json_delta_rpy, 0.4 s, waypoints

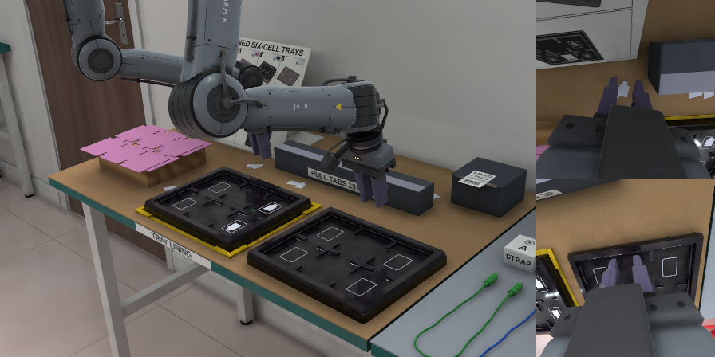R 266 -341 100, 21 0 -98, 0 -100 0, 24. L 398 114 37, 14 -3 -99, -24 -97 0, 27. Base. Camera -727 -1087 732, 62 66 -42, 70 -71 -7

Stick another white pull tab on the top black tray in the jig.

{"right": {"position": {"x": -0.8, "y": 0.6, "z": -0.5}, "rotation": {"roll": -0.2, "pitch": 0.0, "yaw": 0.0}}, "left": {"position": {"x": -0.9, "y": 0.3, "z": -9.2}}}
